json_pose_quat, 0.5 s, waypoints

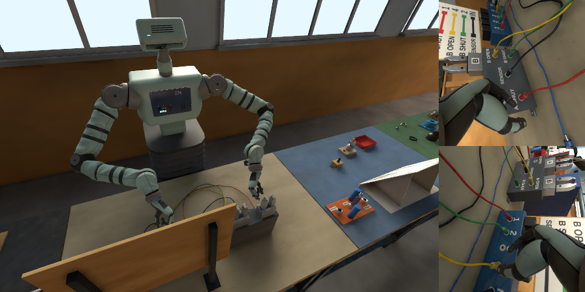R 517 -159 102, 48 -37 -79, 59 81 -2, 15, tips 12 20 105, 13 58 105, 6 36 62. L 513 287 101, 48 38 -79, -59 80 2, 14, tips 13 -21 105, 13 -58 105, 5 -36 62. Base. Camera 957 -119 863, -71 30 -64, 37 93 3
{"right": {"position": [0.517, -0.159, 0.102], "rotation": [0.303, 0.288, 0.902, -0.110], "gripper": 0.015, "thumb": [0.012, 0.020, 0.105], "index": [0.013, 0.058, 0.105], "middle": [0.006, 0.036, 0.062]}, "left": {"position": [0.513, 0.287, 0.101], "rotation": [0.303, -0.293, 0.900, 0.111], "gripper": 0.014, "thumb": [0.013, -0.021, 0.105], "index": [0.013, -0.058, 0.105], "middle": [0.005, -0.036, 0.062]}, "base": [0.000, 0.000, 0.000]}

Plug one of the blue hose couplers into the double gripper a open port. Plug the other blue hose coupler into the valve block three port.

{"right": {"position": [0.527, -0.303, 0.090], "rotation": [0.293, 0.536, 0.760, -0.223], "thumb": [0.013, 0.020, 0.104], "index": [0.012, 0.059, 0.105], "middle": [0.005, 0.036, 0.062]}, "left": {"position": [0.521, 0.349, 0.081], "rotation": [0.291, -0.540, 0.757, 0.224], "thumb": [0.012, -0.020, 0.104]}}
